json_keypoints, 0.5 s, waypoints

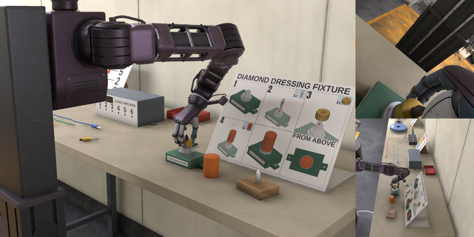R 416 -65 919, -1 0 -100, -99 11 1, 28, tips 13 19 104, 20 59 106, 5 61 105, -8 35 48, -18 34 43. Base. Camera -509 -935 1322, 69 68 -25, 70 -71 0
{"arm": {"points": [416.6, -65.1, 1039.4, 439.8, -67.5, 919.2, 391.6, -62.3, 919.6], "thumb": [13.1, 18.9, 104.3], "index": [20.1, 59.3, 105.6], "middle": [5.2, 60.7, 105.1], "ring": [-8.3, 34.8, 48.0], "little": [-18.2, 34.0, 43.3]}, "base": [0.0, 0.0, 0.000]}

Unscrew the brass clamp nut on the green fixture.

{"arm": {"points": [415.7, -64.8, 1040.1, 424.0, -50.7, 920.0, 406.6, -79.3, 920.1], "thumb": [13.5, 36.6, 99.3], "index": [19.1, 50.9, 103.5], "middle": [5.2, 53.2, 103.0], "ring": [-8.3, 36.4, 46.3], "little": [-18.1, 34.8, 42.6]}, "base": [0.2, -0.1, 0.000]}
